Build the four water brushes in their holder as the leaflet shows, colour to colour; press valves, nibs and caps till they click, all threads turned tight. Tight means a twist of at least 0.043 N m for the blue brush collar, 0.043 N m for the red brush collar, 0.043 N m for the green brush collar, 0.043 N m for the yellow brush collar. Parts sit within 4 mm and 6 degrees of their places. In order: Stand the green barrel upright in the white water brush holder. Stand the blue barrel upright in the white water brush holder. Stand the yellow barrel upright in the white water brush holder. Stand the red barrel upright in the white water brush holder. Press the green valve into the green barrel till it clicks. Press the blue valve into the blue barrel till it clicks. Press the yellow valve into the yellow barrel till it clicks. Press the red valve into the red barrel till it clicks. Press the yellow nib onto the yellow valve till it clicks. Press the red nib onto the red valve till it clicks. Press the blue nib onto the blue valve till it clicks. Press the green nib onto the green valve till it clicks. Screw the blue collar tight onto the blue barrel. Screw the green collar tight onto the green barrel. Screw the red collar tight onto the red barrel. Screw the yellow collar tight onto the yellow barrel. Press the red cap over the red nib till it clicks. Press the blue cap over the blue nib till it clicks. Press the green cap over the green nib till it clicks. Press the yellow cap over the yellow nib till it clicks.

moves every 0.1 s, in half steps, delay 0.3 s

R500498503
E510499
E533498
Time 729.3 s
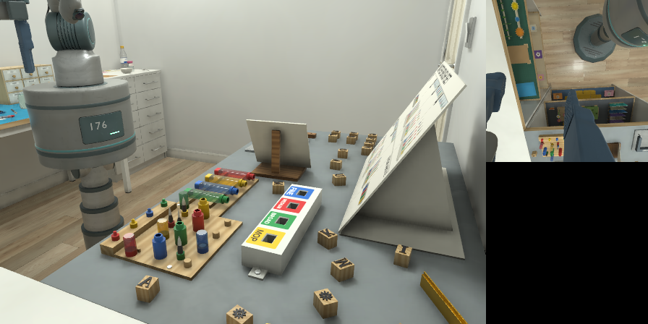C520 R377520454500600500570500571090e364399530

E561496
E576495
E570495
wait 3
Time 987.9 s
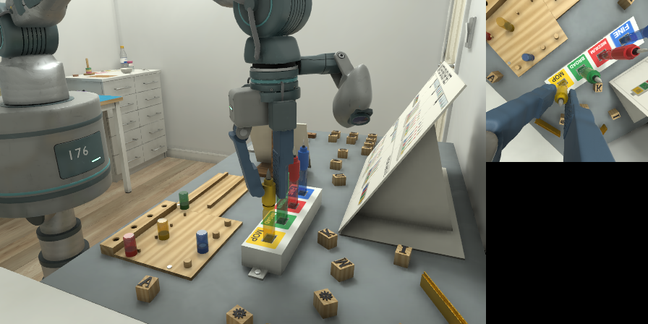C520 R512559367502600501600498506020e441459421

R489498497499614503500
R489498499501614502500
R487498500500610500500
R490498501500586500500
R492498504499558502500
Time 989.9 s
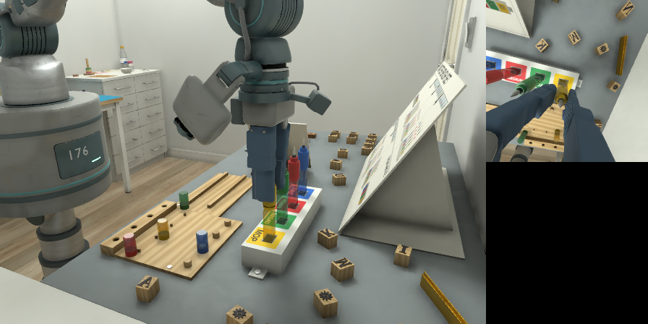C520 R508559365499600498456498410020e440456421

R508496499500402500500
R513498502498388498500
R514496504498384498500
R511496508498384500500
R511496511500384500500
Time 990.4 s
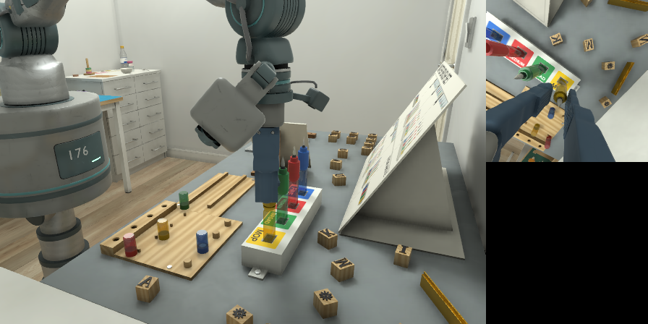C520 R509559364500600499501499400026e440458420

R508498513500384500500
R505498514500384500500
R502498515499386498500
R502496516499386498500
R498496516500384500500
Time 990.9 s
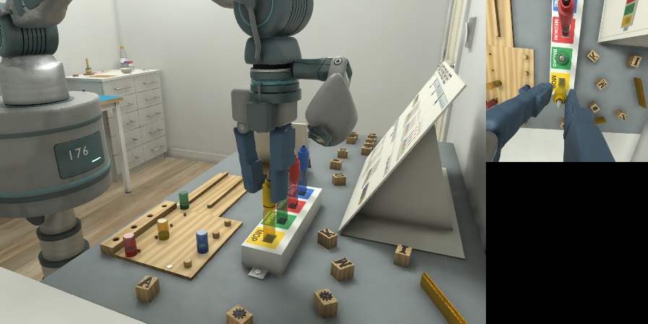C520 R512559365501600499586499449026e441460420

R497496516500384500500
R492496514500384500500
R489496512500384500500
R488496511500384500500
R488498510500384500500
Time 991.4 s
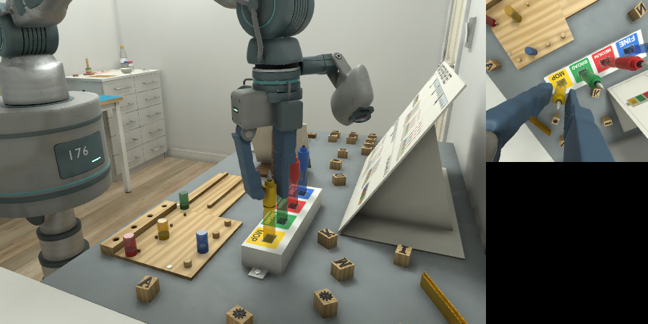C520 R513559368501600501588499547026e441459422

R486498507500386500500
R485498504500386500500
R484496501500384500500
R484496498500386500500
R489496494500396500500
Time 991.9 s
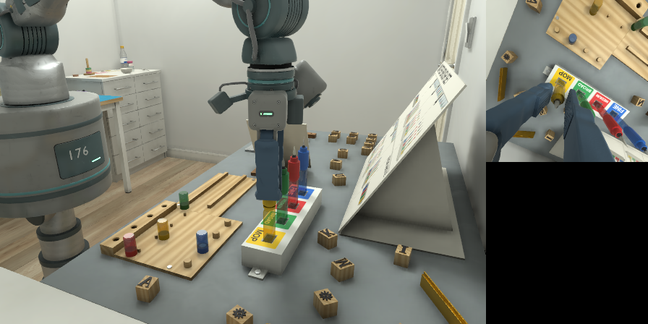C520 R510559370500600502505498600026e441456422

R494498494499412502500
R497498497499446502500
hold
hold
hold
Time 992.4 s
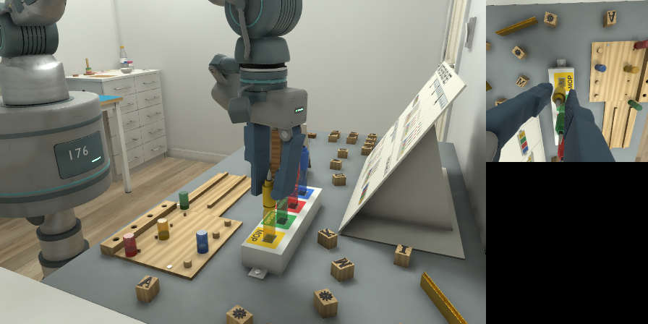C520 R508559369498600501419498559026e440455422

R500498503500500500490
R500498503500506500500
R501498504500528500500
R502498506499556498500
R505498506499584498500
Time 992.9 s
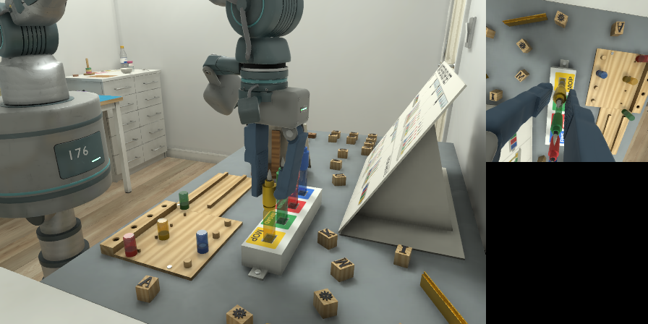C520 R508559369498600501417498556026e440455422

R507496507500604500500
R508496506502614501494
R509498504500610500500
R505498503500584498500
R502498502500556498500
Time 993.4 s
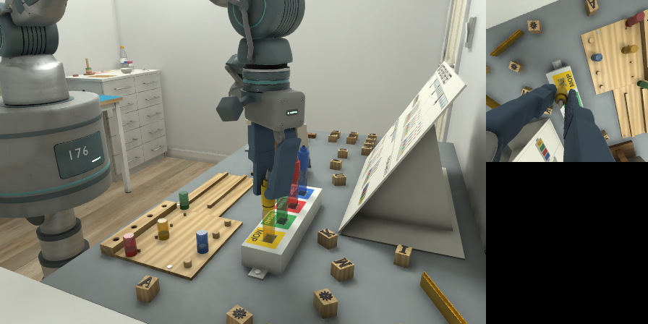C520 R509559370499600501468498595020e440456422

R500496502500542498500
R500496500500538500500
R502496501500538500500
R503498501500542500500
R504498498500568500500
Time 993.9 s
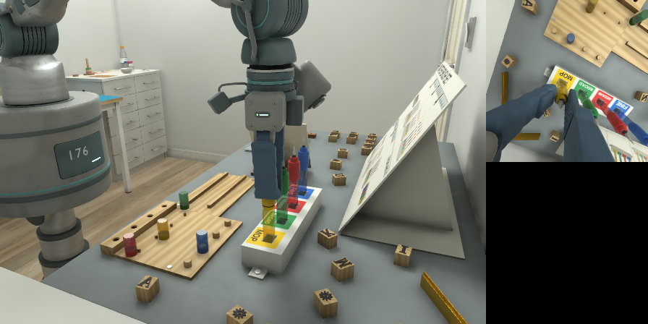C520 R511559369500600502526498597019e440456422

R504498495500594500500
R502498493500610500500
R501498493500614500500
R500498493500614500500
R498498493500614500500
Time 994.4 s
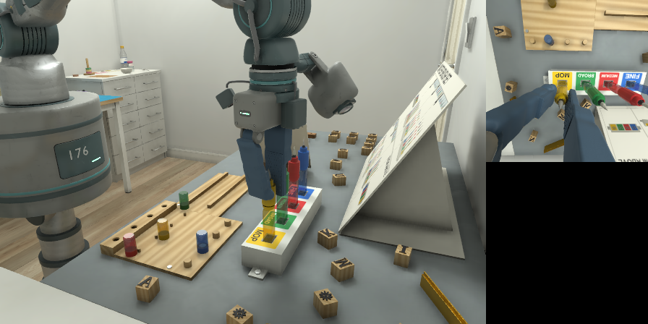C520 R512559368501600502578498563019e441458421

R495498493500614500500
R494498492500616500500
R492498494500616500500
R491498496499614503500
R489498499500614503500
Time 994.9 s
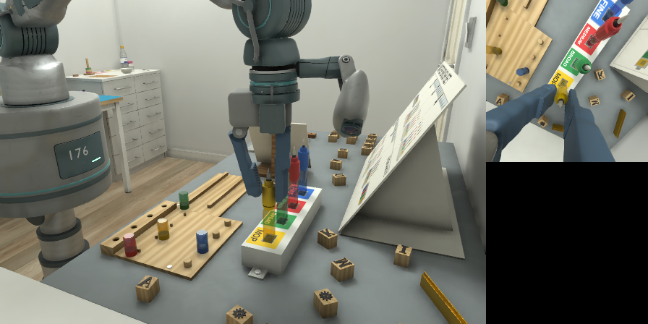C520 R512559366502600500597498477019e441459421

R487498500499614502500
R486498501500614500500
R486498504502612501500
R490498505502600500500
R490498505500580502500
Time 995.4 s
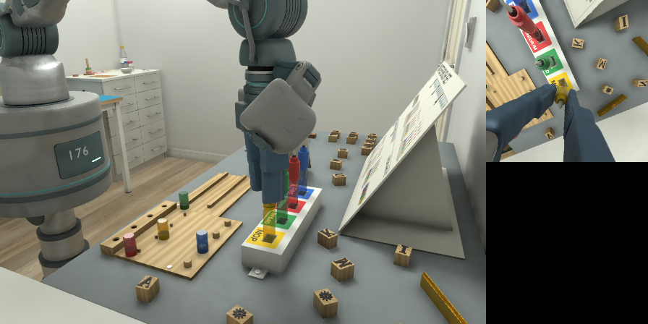C520 R510560364501600498531498405019e440458420

R495496505501546502500
hold
R497496504500502500500
hold
hold
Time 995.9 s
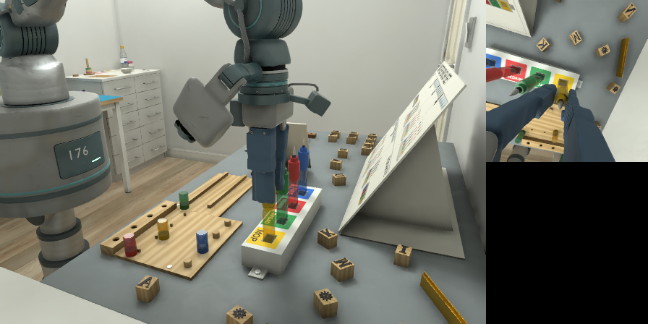C520 R508560365500600498455498410019e440457421

hold
R498496501500500500510
R498496501500496500507
R499496498500480500500
R501496497498460501500
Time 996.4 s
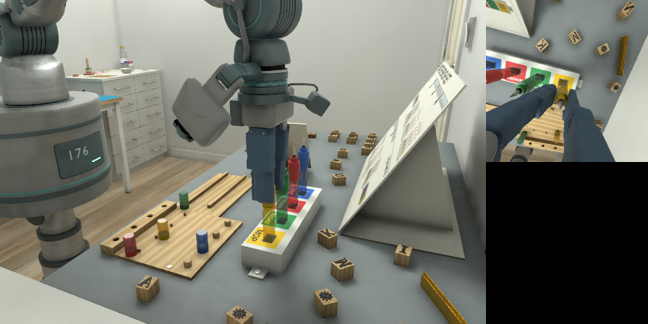C520 R508560365500600498455498411019e439456421

R505498496498428501500
R508498499500402500500
R511498502500388500500
R512496504498384500500
R513496509498384500500
